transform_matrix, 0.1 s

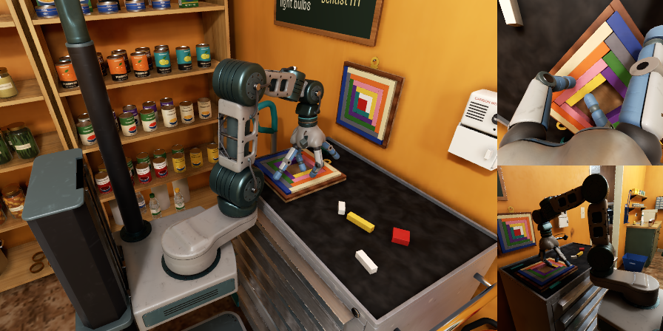R 502 108 1002, 1 -13 -99, -5 99 -13, 29, tips 0 -24 158, 123 0 139, 0 24 158, -123 0 138. Base. Camera -34 -585 1567, 35 77 -54, 90 -43 -2
matrix: -0.999 -0.054 0.006 0.502 -0.054 0.990 -0.129 0.108 0.001 -0.129 -0.992 1.002; gripper: 0.029; thumb: 0.000 -0.024 0.158; index: 0.123 0.000 0.139; middle: 0.000 0.024 0.158; ring: -0.123 0.000 0.138
base: 0.000 0.000 0.000

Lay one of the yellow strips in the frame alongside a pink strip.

matrix: -0.999 -0.052 0.006 0.503 -0.053 0.990 -0.131 0.106 0.001 -0.132 -0.991 1.001; thumb: 0.000 -0.024 0.157; index: 0.124 0.000 0.138
